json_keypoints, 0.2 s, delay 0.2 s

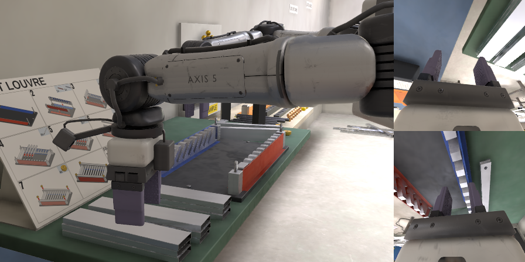R 420 -417 132, -1 0 -100, 79 -61 0, 36. L 616 233 126, 0 0 -100, -36 -93 0, 66. Base. Camera 637 806 365, -17 -96 -23, -98 17 2
{"right": {"points": [421.3, -416.9, 251.6, 398.3, -400.4, 131.8, 442.4, -434.4, 131.5]}, "left": {"points": [616.4, 232.8, 246.2, 600.4, 192.9, 126.2, 631.5, 273.1, 126.2]}, "base": [0.0, 0.0, 0.000]}

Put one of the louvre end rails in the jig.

{"right": {"points": [421.1, -417.7, 251.8, 398.1, -401.2, 131.9, 442.1, -435.2, 131.7]}, "left": {"points": [616.0, 232.1, 246.0, 600.0, 192.2, 126.0, 631.1, 272.4, 126.0]}, "base": [0.1, 0.0, -0.202]}
